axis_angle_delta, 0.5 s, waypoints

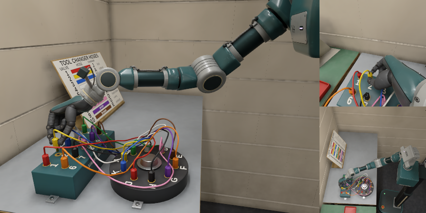R 671 144 116, -6 58 -82, 99 11 0, 3, tips 16 34 125, 17 59 126, 7 45 63, -10 43 55, -22 42 51. Base. Camera 223 578 404, 31 -90 -32, -95 -32 1

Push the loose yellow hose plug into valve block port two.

position: 0.3 -0.4 -0.9; rotation: 0.77 -0.64 0.00 1.5; gripper: 0.0; thumb: 0.2 1.3 -0.4; index: 0.2 -1.4 -0.5; middle: 0.0 0.0 0.0; ring: 0.0 0.0 0.0; little: 0.0 0.0 -0.1
base: 0.0 0.0 0.0
